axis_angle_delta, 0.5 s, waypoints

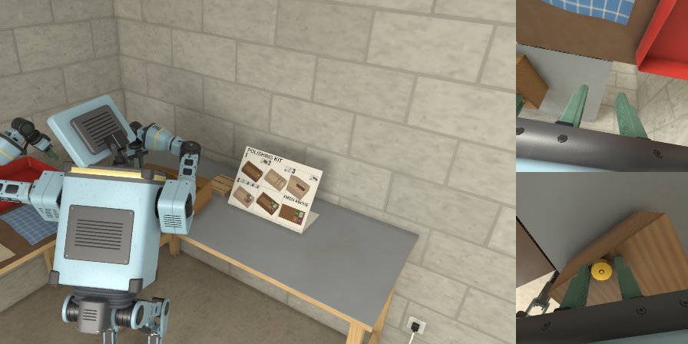R 485 70 133, 1 0 -100, 75 -66 0, 35. L 377 431 220, 42 -26 -87, 52 85 0, 39. Base. Camera -1288 -626 1137, 88 4 -48, 8 -100 6

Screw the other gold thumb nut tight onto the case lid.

right position: 0.0 0.0 0.0; rotation: 0.01 0.01 -1.00 10.9; gripper: 0.0
left position: 0.0 0.0 0.0
base: 0.0 0.0 0.0
